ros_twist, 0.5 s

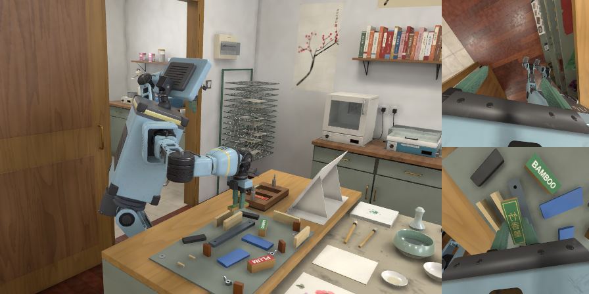R 333 -457 122, 0 -1 -100, 39 -92 0, 29. L 304 373 402, 0 0 -100, 0 -100 0, 110. Base. Camera -164 -1739 742, 29 92 -26, 96 -29 4

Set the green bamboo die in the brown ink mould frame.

right_twist: {linear: {x: 0.184, y: 0.199, z: 0.028}, angular: {x: 0.01, y: 0.00, z: -0.83}}
right_gripper: {position: 0.023}
left_twist: {linear: {x: 0.000, y: 0.000, z: 0.000}, angular: {x: 0.00, y: 0.00, z: 0.00}}
left_gripper: {position: 0.110}
cmd_vel: {linear: {x: 0.000, y: 0.000}, angular: {z: 0.000}}
